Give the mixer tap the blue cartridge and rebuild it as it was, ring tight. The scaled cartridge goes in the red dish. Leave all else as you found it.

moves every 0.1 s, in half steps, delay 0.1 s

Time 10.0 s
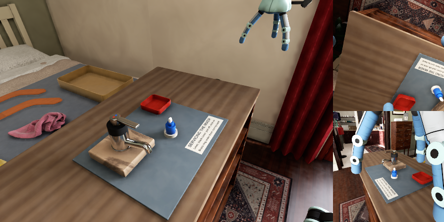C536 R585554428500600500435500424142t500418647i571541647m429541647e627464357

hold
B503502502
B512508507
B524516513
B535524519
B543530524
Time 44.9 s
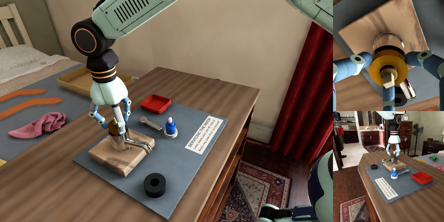C536 R459590362500600500600500503050t500468647i528517646m471517646e536493343

R501500498500416500500t500507498i493495498m507496498
R501500498500396500500t500520492i477485489m523487490
R500498500500386500500t500530485i466478478m534481479
R500498500500382500500t500526488i469481481m530484483
R500498500500382500500t500523490i472483485m527486486
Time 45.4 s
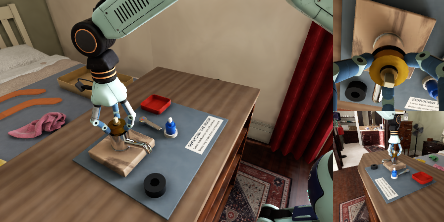C536 R459591362500600500566500575044t500470646i526516646m473515646e537493343

R500496500498380501500t500521491i474483486m525487487
R500496500498380501500t500520492i475483487m525488488
R500496500500384500500i476483487
R500496500500382500500m524488488
R500496500500382500500
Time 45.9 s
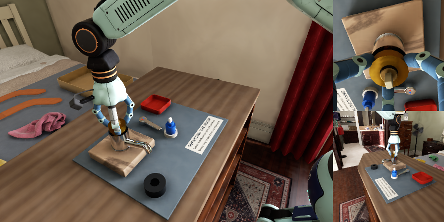C536 R459591362500600500462500593044t500470646i526516646m473515646e537493343

R500496500500380500500t500519493i476484488m524489489
R500496500500380500500
R499496498500382500500
R499496498500382500500i477485489m523489490
R499496498500382500500
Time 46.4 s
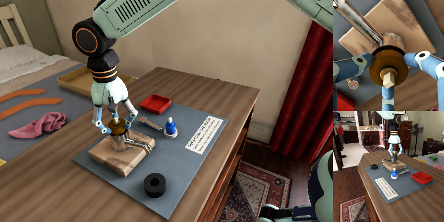C536 R459590362500600500400500496045t500470646i526516646m473515646e537493343

R499496498500382500500
R499496498500382500500t500518493i478485489m522490490
R499496498500382500500i479485489m522491490
R499496498500382500500
R501496498500384500500
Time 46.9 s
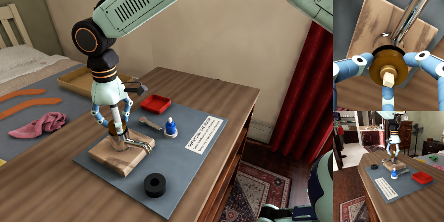C536 R459590362500600500460500408045t500470646i527515646m474515646e537493343

R501496498500382500500i478486489
R502494499500382500500
R502494499500382500500
R502494499500388500500
R502494500500406500500
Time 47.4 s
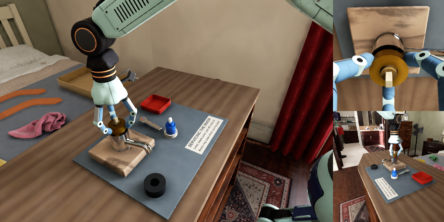C536 R459590362500600500555500416045t500470646i527515646m474515646e537493343

R502494500500432500500
R502494500500462500500
hold
R500496500500498500500
hold
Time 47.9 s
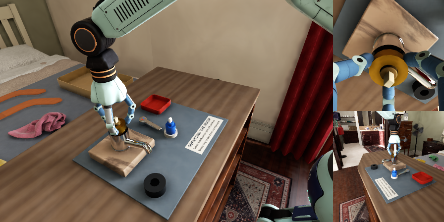C536 R459590362500600500590500456045t500470646i527515646m474515646e537493343

hold
Rt500514495i483489492m517492493
R502494499500502500500t500505499i494496498m506497498
R502494499500508500500t500499500i501500500m499500500
R502496499500518500500t500497500i502502500m497502500
R500498500500546500500t500495500i503503500m496502500
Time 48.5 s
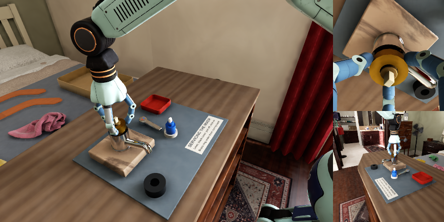C536 R459590362500600500589500454047t500469647i528516647m473516646e537493343

R500502500500576500500t500494500i505504500m494503500
R500504500500598500500i504502500m496502500
R500502500500612500500i502501500
R500502500500616500500
R500502500500618500500
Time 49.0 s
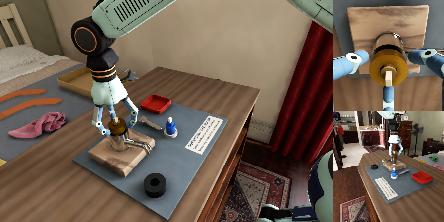C536 R459590362500600500535500406060t500462647i533519647m467519646e537493343

R500502500500616500500
R500500500500618500500
R500500500500616500500
R500500500500618500500
R500500500500616500500
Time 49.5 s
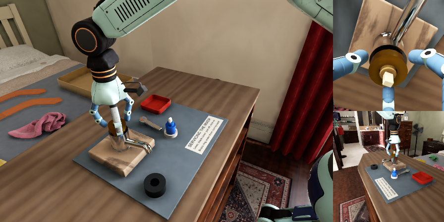C536 R459590362500600500423500436060t500462647i533519647m467519646e537493343

R500500500500614500500
R500500500500608500500
R500500500500590500500
R500500500500554500500
hold
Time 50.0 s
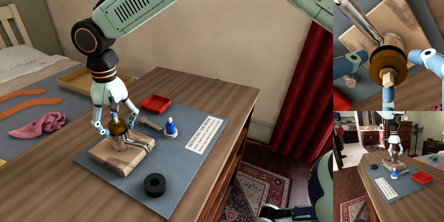C536 R459590362500600500402500520060t500462647i533519647m467519646e537493343

hold
hold
Rt500505500i496498500m504498500
R500500500500498500500
R500500500500492500500t500505500i496498500
R500498500500482500500t500505500i496498500m503498501
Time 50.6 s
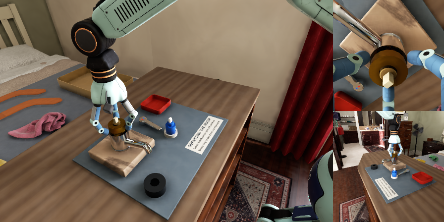C536 R459590362500600500404500527054t500465647i531518647m470518646e537493343

R500498500500454500500t500504500i496498500m503498501
R500500500500424500500t500501500i499500500m500499500
R500500500500402500500t500511496i487492495m514492495
R500498500500390500500t500521491i475485487m526486487
R500498500500382500500t500525489i472482484m530485484
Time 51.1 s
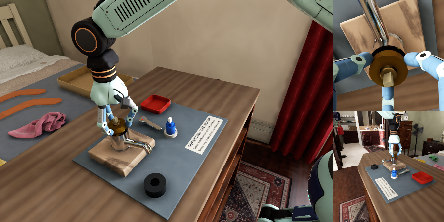C536 R459590362500600500407500463046t500469646i526516646m472515646e537493343

R500498500500382500500t500522491i474483486m527486486
R500496500500382500500i475483487m526487487
R499496498500384500500
R499496498500384500500i476483487
R499496498500382500500t500521491
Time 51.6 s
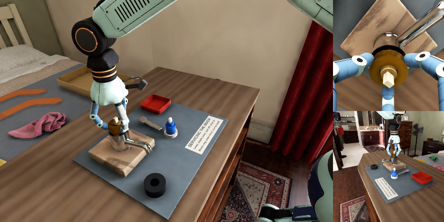C536 R459590362500600500492500400044t500470646i526516646m474515646e537493343

R500496500500382500500m525487488
R500494500500384500500
R500494500500392500500
R500494500500412500500
R502500500500448500500
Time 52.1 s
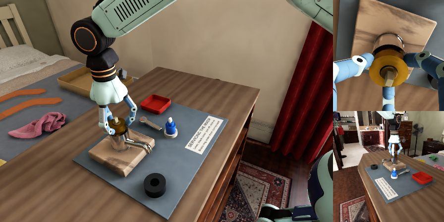C536 R459589362500600500583500444044t500470646i526516646m474515646e537493343

hold
R500500500500498500500
hold
R500498500
R500492500
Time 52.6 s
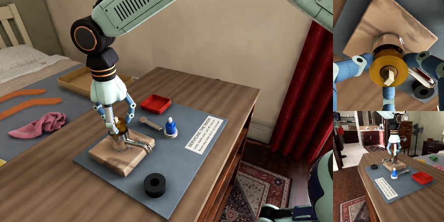C536 R459589362500600500590500457044t500470646i526516646m474515646e537493343

R500484500
R500476500
R500468500
R502462499
R506456498500502500500
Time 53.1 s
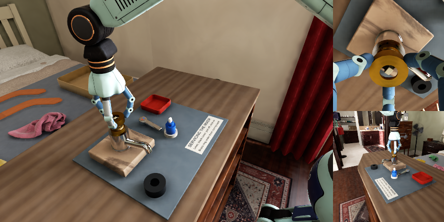C536 R459583362500600500590500456044t500470646i526516646m474515646e538491343

R523460494500518500500
R547472490499536498500
R571492486500552500500
R585514484500564500500
R591530483499572498500
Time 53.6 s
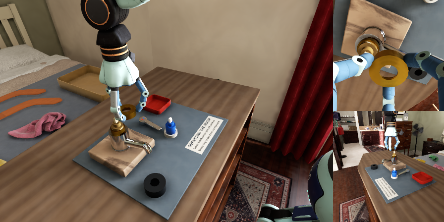C536 R471577359500600500572500431044t500470646i526516646m474515646e547480341

R589540483499574498500
R589548483500574500500
R585552484500572500500i476482487
R581558485499574498500
R573566487499574498500
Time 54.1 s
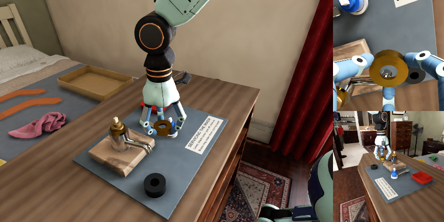C536 R498591355500600500504500400044t500470646i527515646m474515646e559469340

R561570488499574498500
R547570490499572498500
R531566494500560500500
R518558497500544500500
R508548498500524500500
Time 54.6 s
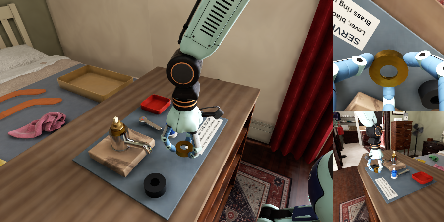C536 R509608353500600500450500413044t500470646i527515646m474515646e555472341

R500536500
R500526500
R500518500
hold
hold
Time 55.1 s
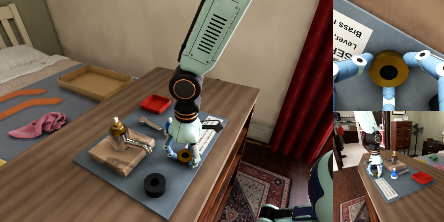C536 R509616352500600500445500417044t500470646i527515646m475515646e550477343

Rt500516494i481487491m518489491
R500500500500502500500t500505499i493495498m506496498
Rt500499500i501500500m499501500
Rt500497500i502501500m497502500
R500494500t500497500i503502500
R500486500i502501500
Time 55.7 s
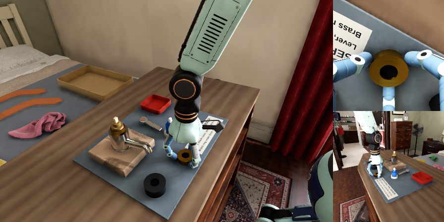C536 R509616352500600500444500417050t500467646i529516646m472517646e550477343

R500478500
R498472501500502500500t500499500m498501500
R492460502500508500500t500498500i501501500
R484450502500514500500m498501500
R469440506500518500500m498500501
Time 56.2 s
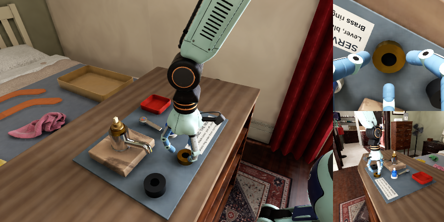C536 R507606353499600500439500420055t500464646i531518646m470518646e556472341

R451434511499518498500
R437434512499518498500
R425434513500518500500
R419438515500518500500
R415444516500518500500
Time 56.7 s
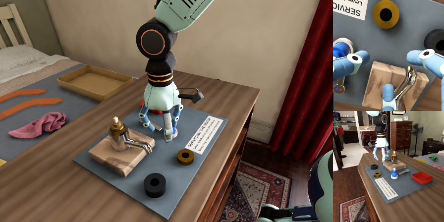C536 R490587356500600500426500432057t500464646i531518646m468518647e556471340

R411452517500518500500
R412460519501518502500
R410470519501518502500
R413482516501518502500
R431510512500518500500
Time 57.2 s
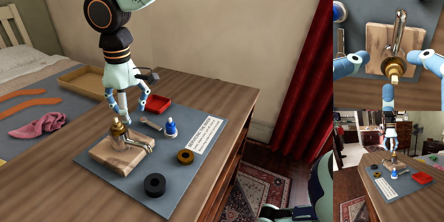C536 R468578360500600500417500445057t500464646i531518646m468518647e547480341

R454532508501516502500
R479540506501510502500
R494538502
R500528500
R500518500
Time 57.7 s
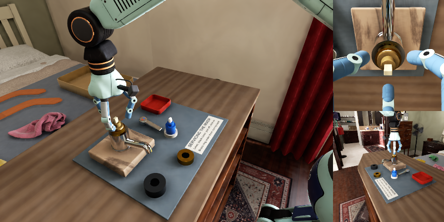C536 R459586362500600500412500453057t500464646i531518646m468518647e538491343

R500510500
hold
hold
hold
Rt500511501i490495501m511494500
hold
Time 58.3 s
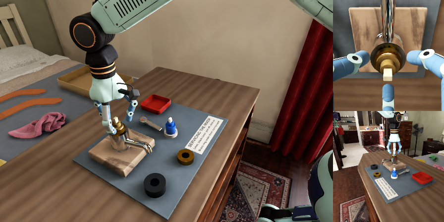C536 R459588362500600500412500453056t500464646i531518646m468518647e537492343

Rt500512500i490494500m511494500
Rt500513500i489493500m511494500
Rt500506498i493496497m506497497
Rt500519491i477487487m523487487
Rt500504498i496498498m504498498
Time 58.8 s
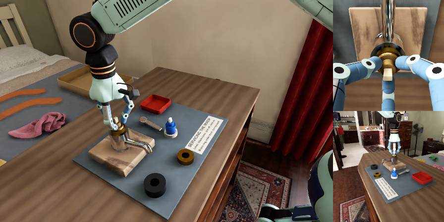C536 R459588362500600500412500453017t500483645i514508644m485509645e537492343

Rt500515493i484490491m518489490
Rt500527484i470483477m531482476
Rt500534476i463478465m538477464
Rt500533477i464479467m537478466
R500498500t500532478i465480469m535478468
R500496500t500531479i467481471m534479469
R502500499i467481469m533480468
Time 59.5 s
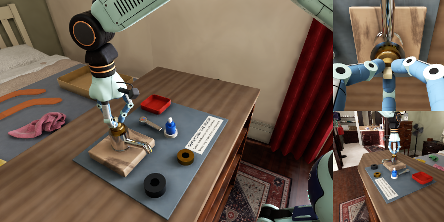C536 R459587362500600500412500453009t500488643i511506644m489507644e537492343

R502492499i466480468
R502478499t500526482i467481470m532480470
R500462500t500525483i468482471m531481471
R502448501t500523484i468481471m529481473
R508446514t500521487i470482474m528482476
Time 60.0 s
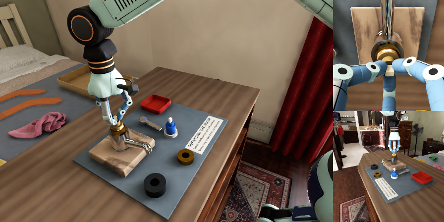C536 R459582362500600500412500453008t500490643i512508645m490507644e539489343

R516448537t500519488i472483476m526483478
R525470564t500518489i474483478m525484479
R530496583t500517489i475484479m524485480
R534520592t500516490i476484480m523486481
R535526594t500515491i477485481m522486482
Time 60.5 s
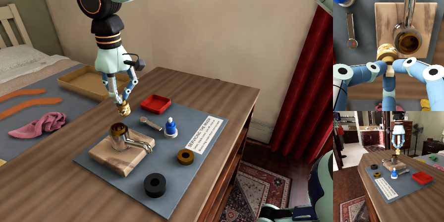C536 R465574377500600500412500453008t500490643i511508645m490507644e543487350

R535526596i477485482
R537526594
R536530590m521487483
R534534592
R532534591t500515492i478486483
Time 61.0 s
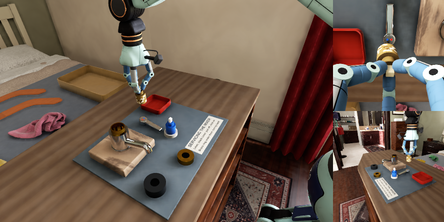C536 R473582400500600499412500453008t500490643i511508645m490507644e545491360

R532534585
R529534573
R524532560
R516530545t500513492i479486484m520487485
R510526530
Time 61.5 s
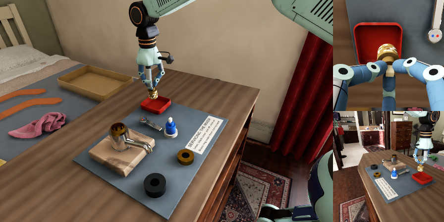C536 R482592423500600499412500453008t500490643i511508645m490507644e546502373

R506518517t500512493i480487485m519488486
hold
R500502500
Rm518488486
R500500500
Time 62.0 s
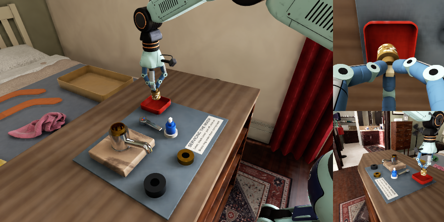C536 R483595426500600500412500453008t500490643i511508645m490507645e546504374

R500504500
R500514500
R500526500
R500532500
R500532500
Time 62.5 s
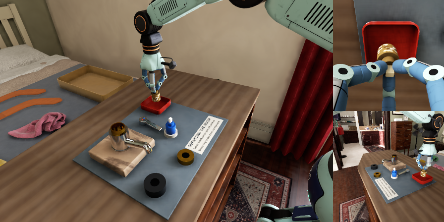C536 R483598427500600500412500453008t500490643i511509645m490507645e546506375

R500526500
R500520500
R500516500
R499518498t500513492i480486485m520488485
R499518498t500515492i479486484m521488484
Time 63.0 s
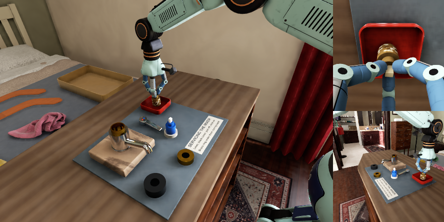C536 R483603427500600500412500453008t500489643i511508645m489506644e545508375

Rt500516491i478485483m522487483
Rt500517490i476485481m523487481
hold
R499514498t500515492i479486484m521488484
R499506498t500504497i490493493m509495493
R500502500t500491502i505501500m494503500
R500502500500498500500t500486503i511505502m489506502
R500496500t500486504i512506503m487508504
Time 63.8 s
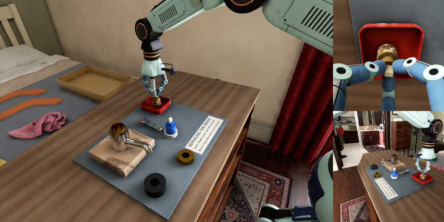C536 R483603427500600500412500453010t500487643i511508644m489506643e545508375

R500486500t500492502i508504502m492505503
R500476500t500498501m497502501
R500468500
R504460491t500501500
R508456473
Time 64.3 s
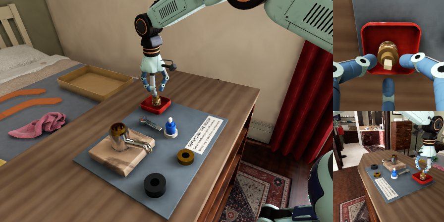C536 R483597426500600500412500452035t500474647i522513647m478513647e546504374

R516460448i499500500
R524470426
R531480411
R533488403
R533498403
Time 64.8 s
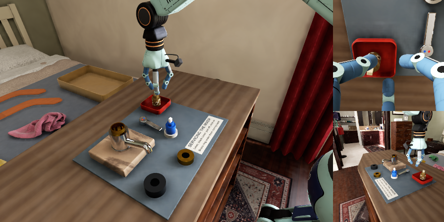C536 R489589408499600500412500452034t500475647i521513647m478513647e553484362

R531506405
R529510414
R525514429498502499500
R518518448
R511522464
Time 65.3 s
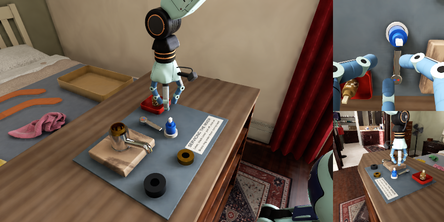C536 R497591385500600500412500453034t500475647i521513647m478513647e557475352

R505516480
R502508493500500500500
hold
hold
R500506500
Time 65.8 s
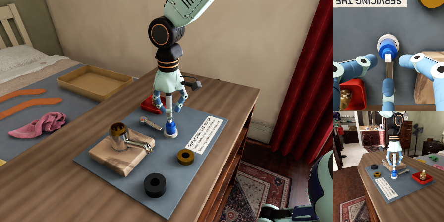C536 R498594382500600500412500453034t500475647i521513647m478513647e557475351

R500514500
R498522501
R498526501
R500534500
R502538499
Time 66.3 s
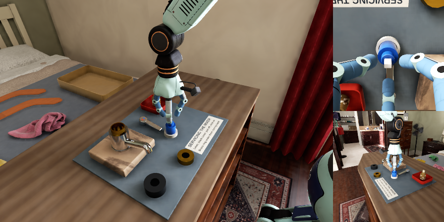C536 R498599382500600500412500453034t500475647i521513647m478513647e555477352

R500532500
R500520500
hold
hold
R500500500
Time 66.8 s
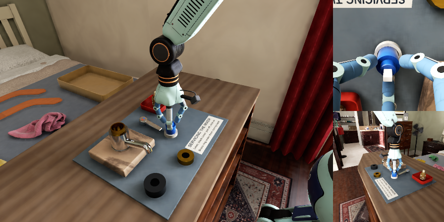C536 R498605382500600500412500453034t500475647i521513647m478513647e552480354

hold
Rt500506500i496497500m505497500
hold
Rt500506500i496497500
Rt500504500i496497500m505497500
Rt500505498i495497498m506497498
Rt500513494i484491492m516491492
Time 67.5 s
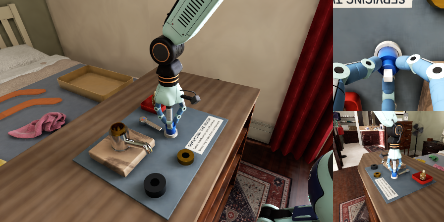C536 R498605382500600500412500453021t500482647i517509647m484509647e552480354

Rt500513494i484491491m516491491
R500494500
R500486500
R500478500t500511495
R500472500
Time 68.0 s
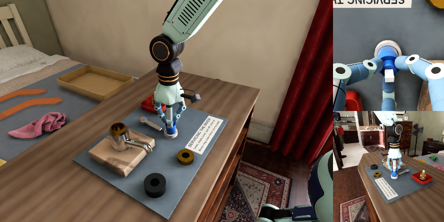C536 R498603382500600500412500453020t500484646i517509647m484510647e553479353

R495460497
R486452493
R472446487
R455442479t500513494i482490490m518489489
R441444470
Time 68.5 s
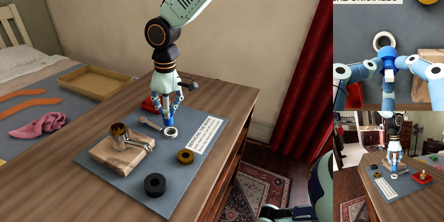C536 R494591379500600500412500453020t500484646i517509647m484509647e555475349

R431448464
R426456463
R422462462
R422470462
R431478464
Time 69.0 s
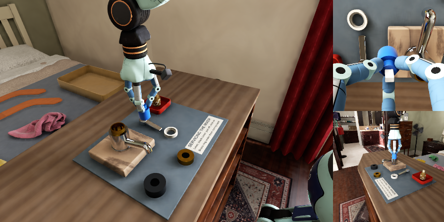C536 R476579371500600500412500453020t500484646i517509647m484510647e550478345

R438486468t500512494i483491490m517490490
R448494474
R462504481
R474510488
R488508495i482490490m518489489
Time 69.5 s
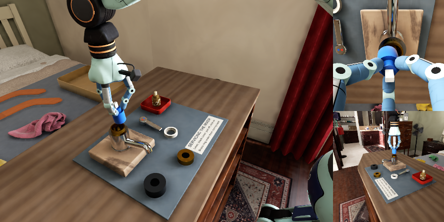C536 R460576362500600500412500453020t500484646i517509647m484510647e540488342

R498502499
hold
hold
R501508502497498505500
R501516504494498510500
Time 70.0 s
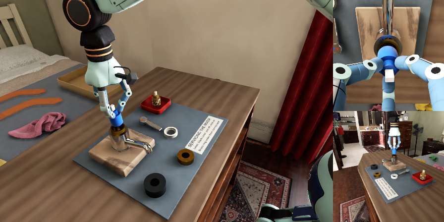C536 R459577362499600499412499453020t500484646i517509647m484510647e540488343

R501522504
R501524502
R500516500
R500506500
hold
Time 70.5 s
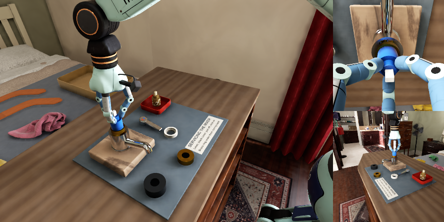C536 R459582362496600497412495452020t500484646i517509647m484510647e540488344

hold
R500514500
R500528500
R500530500
R500524500
